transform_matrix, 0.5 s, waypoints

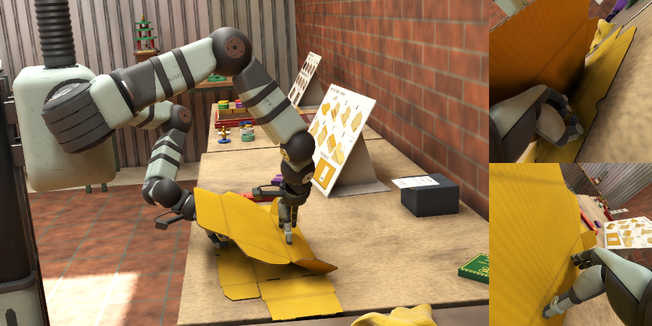R 484 -67 40, -5 1 -100, 25 97 -1, 81, tips 12 -12 103, 19 91 103, 3 90 105, -11 90 102. L 370 -15 11, 35 -28 -89, -69 56 -45, 0, tips 14 -27 89, 17 -28 64, 5 -36 62, -9 -34 56. Base. Camera 56 -1273 537, 26 93 -25, 95 -29 -7
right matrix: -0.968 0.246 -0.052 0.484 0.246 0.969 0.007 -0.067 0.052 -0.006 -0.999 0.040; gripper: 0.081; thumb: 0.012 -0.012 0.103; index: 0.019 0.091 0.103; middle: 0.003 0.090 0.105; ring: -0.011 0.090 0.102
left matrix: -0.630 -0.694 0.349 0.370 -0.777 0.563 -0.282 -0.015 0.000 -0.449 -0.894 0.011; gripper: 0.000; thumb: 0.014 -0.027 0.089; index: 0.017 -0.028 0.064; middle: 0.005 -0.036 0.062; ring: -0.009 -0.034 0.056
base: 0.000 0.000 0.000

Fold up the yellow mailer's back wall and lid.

right matrix: -0.964 0.254 -0.077 0.473 0.254 0.967 0.012 -0.067 0.078 -0.008 -0.997 0.027; gripper: 0.074; thumb: 0.035 0.012 0.105; index: 0.022 0.074 0.108
left matrix: -0.629 -0.687 0.363 0.373 -0.777 0.560 -0.287 -0.015 -0.007 -0.463 -0.887 0.000; thumb: 0.014 -0.024 0.090
